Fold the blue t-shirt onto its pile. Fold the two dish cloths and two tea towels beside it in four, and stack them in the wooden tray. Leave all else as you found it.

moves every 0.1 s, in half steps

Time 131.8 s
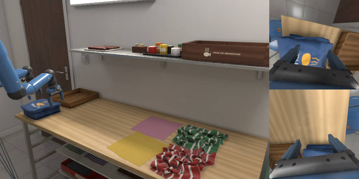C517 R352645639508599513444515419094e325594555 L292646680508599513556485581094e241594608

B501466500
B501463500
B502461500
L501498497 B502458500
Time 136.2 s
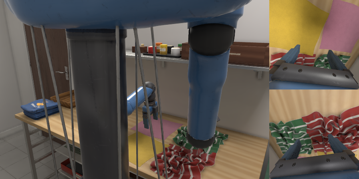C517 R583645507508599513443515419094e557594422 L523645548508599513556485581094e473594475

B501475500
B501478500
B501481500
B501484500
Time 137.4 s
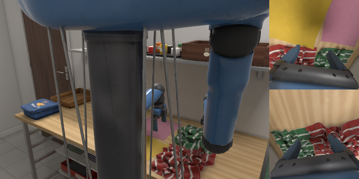C517 R595647500508599513443515419094e569595415 L535647541508599513556485581094e485595468

R502540499e500538500 L502540499e500538500
R502546499e500542500 L502546499e500542500
R500544500e500542500 L500544500e500542500
R498534501e500540500 L498534501e500540500
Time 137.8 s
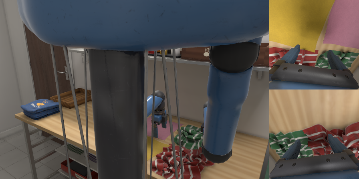C517 R595657500508599513443515419094e569604415 L535657541508599513556485581094e485604468

R498518501e500526500 L498518501e500526500
R499504498
hold
hold
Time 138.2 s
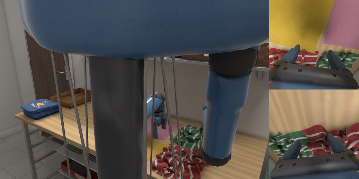C517 R595658500508599513443515419094e569607415 L535658541508599513556485581094e485607468

hold
hold
R498498492500506500500 L504500498500504500500
R497496481501512502495 L509498495501508502496
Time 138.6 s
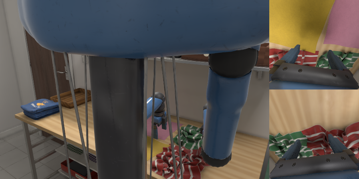C517 R595658499508599513442515420094e569607415 L536659541508599513557485581094e486607468

R494494471504516503500 L516494492503514501500
R494490462505522502489 L521492489503518501491
R491490453504530503500 L528492484504522503500
R487490448505534504495 L536492482506526504494
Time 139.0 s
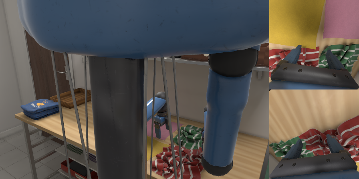C517 R593656489509599514426516434078e567609406 L541657538508599514570484570081e487607467

R484490447506534504500 L540494482505528502500
R484492447506536504494 L543494478505528502495
R482496451505536504500 L544496477505528502500
R479498455505536504495 L548496475504528503495
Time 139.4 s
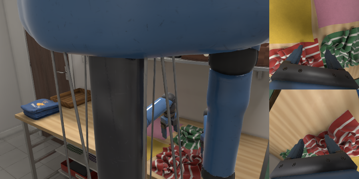C517 R589655478510598516411516458067e564611394 L551656533510598516584483552071e490607466

R477500456505536504500 L552498474505530504500
R473500456504534507495 L555500472506532504495
R468502456502534508500 L561500466506534504500
R466506455501534506495 L570500462507536505495
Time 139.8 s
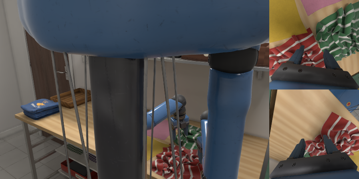C517 R583655468510598516402513484057e561611383 L564656526511598518595484528061e495606466

R464508456501532506500 L576500459509536504500
R465510457501532506495 L577502458507536505495
R467510461503534505500 L577502458507536505500
R469512466504534507495 L576502459506536504495
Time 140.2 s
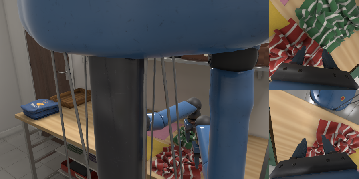C517 R575657459510598515401509510047e560609372 L581657517512597521599488500051e504603466

R473512473502534508500 L568502461506534504500
R477514481501532506496 L560502467507534505496
R482514487501528506500 L549504473507532505500
R489514492501524506497 L542506476505528504497
